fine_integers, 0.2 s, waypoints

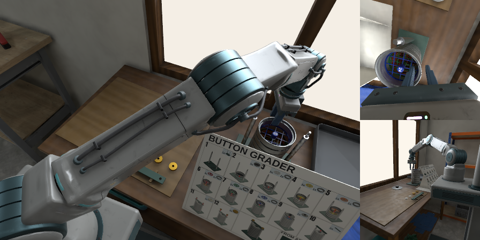R 605 -415 196, 0 0 -100, 98 22 0, 28. Base. Camera 59 -264 753, 59 21 -78, 35 -94 2
60546,-41526,19601,19653,24506,-48,2813,0,0,0

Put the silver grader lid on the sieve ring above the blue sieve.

60636,-41107,23885,19868,24336,90,2813,15,-3,2
